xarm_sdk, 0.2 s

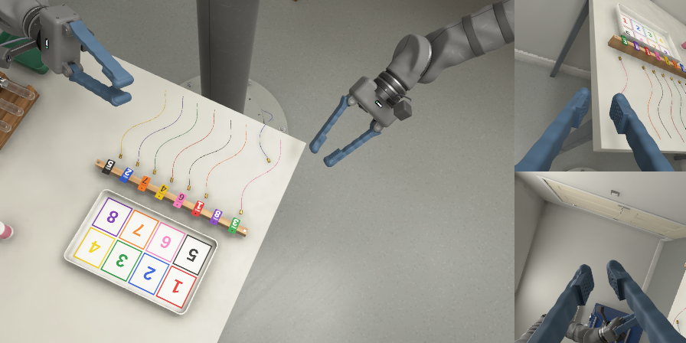R 415 -47 1060, 41 90 13, 46 -9 -88, 18. L 325 305 862, 75 -44 -49, -27 -88 38, 26. Camera 691 195 1669, -33 -1 -94, -29 95 9
right.set_servo_cartesian([415.4, -47.3, 1060.4, -81.9, -26.8, -28.3])
right.set_gripper_position(121)
left.set_servo_cartesian([325.4, 304.7, 861.9, 141.9, -51.7, 14.4])
left.set_gripper_position(176)

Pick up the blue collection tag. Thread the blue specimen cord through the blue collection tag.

right.set_servo_cartesian([416.8, -43.5, 1027.1, -86.1, -13.6, -34.8])
left.set_servo_cartesian([274.7, 285.7, 852.1, 133.2, -52.0, 18.2])
